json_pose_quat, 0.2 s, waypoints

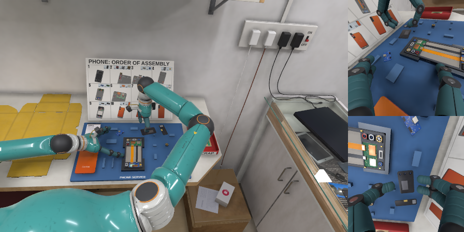R 582 -268 48, 1 0 -100, 99 13 2, 41, tips 0 -30 130, 12 28 132, -12 29 132. L 502 -126 37, 42 -76 -49, -91 -39 -17, 126, tips 0 74 146, 12 -74 147, -12 -74 147. Base. Camera -247 -166 849, 73 -21 -65, -19 -98 11
{"right": {"position": [0.582, -0.268, 0.048], "rotation": [0.004, 0.661, 0.750, 0.006], "gripper": 0.041, "thumb": [0.000, -0.030, 0.130], "index": [0.012, 0.028, 0.132], "middle": [-0.012, 0.029, 0.132]}, "left": {"position": [0.502, -0.126, 0.037], "rotation": [0.212, 0.698, -0.510, 0.456], "gripper": 0.126, "thumb": [0.000, 0.074, 0.146], "index": [0.012, -0.074, 0.147], "middle": [-0.012, -0.074, 0.147]}, "base": [0.000, 0.000, 0.000]}

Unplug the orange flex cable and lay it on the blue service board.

{"right": {"position": [0.570, -0.260, 0.052], "rotation": [0.005, 0.762, 0.648, 0.006], "gripper": 0.028, "thumb": [0.000, -0.025, 0.129], "index": [0.012, 0.019, 0.131], "middle": [-0.012, 0.020, 0.131]}, "left": {"position": [0.502, -0.130, 0.033], "rotation": [0.204, 0.700, -0.508, 0.459], "thumb": [0.000, 0.075, 0.145]}}
